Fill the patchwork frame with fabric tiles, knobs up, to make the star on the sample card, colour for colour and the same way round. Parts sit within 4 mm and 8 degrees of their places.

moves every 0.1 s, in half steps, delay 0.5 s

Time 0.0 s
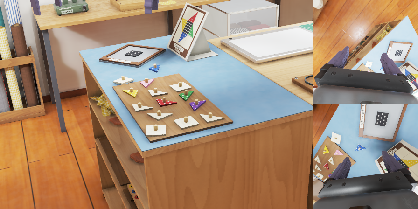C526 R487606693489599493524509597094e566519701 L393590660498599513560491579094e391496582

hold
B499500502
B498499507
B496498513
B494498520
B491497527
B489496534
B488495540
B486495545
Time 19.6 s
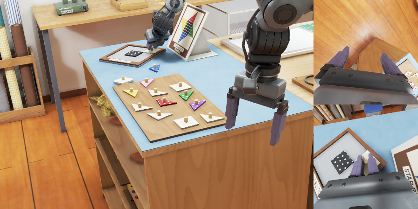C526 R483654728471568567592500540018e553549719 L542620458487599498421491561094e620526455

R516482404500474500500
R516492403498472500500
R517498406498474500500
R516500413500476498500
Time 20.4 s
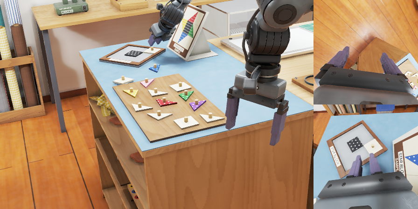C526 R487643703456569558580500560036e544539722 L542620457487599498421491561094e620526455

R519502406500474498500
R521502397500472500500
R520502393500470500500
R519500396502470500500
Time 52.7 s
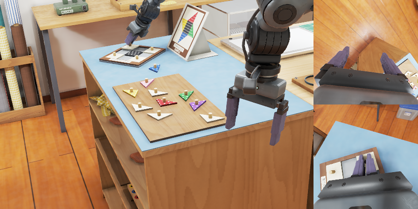C526 R457653744447575539562504578010e528532718 L542620458487599498421491561094e620526454

R500504502502500500500
hold
hold
R500504502500500500510
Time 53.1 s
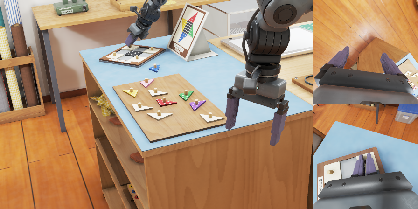C526 R457654743446572543563500578010e528534717 L542619457487599498421491561094e620526454

R500504502500500500508
hold
hold
hold
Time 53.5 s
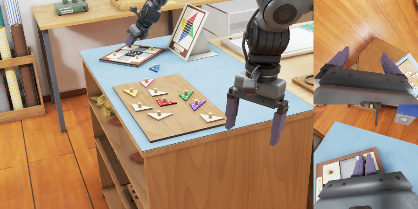C526 R457654743446572544563499578010e528534717 L542620458487599498421491561094e620526454

hold
hold
hold
R500484500
R501468496500498500500
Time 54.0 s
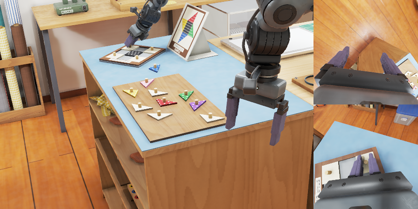C526 R457655744446572544563499578020e528535717 L542620458487599498421491561094e620526454

R510458478500496500500
R523456454498492498518
R536468431498488498500
R543482415500486498500
R547492406500486498500
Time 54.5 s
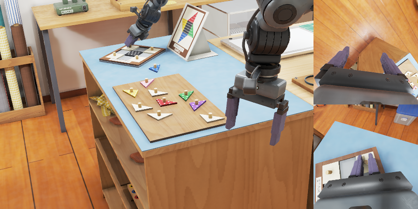C526 R457652744446572544563499578018e529531719 L542619457487599498421491561094e620526454

R547498406498486498500
R548502408498484498500
R547502406500484500500
R547500406500484500500
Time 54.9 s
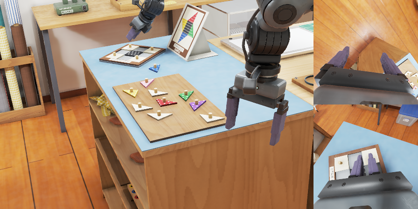C526 R463644732444573539557500582018e532522724 L542620458487599498421491561094e620526454

R549502406498484498500e492516490
R547502406498486498500
R544502407500486498500
R543506415500486498500
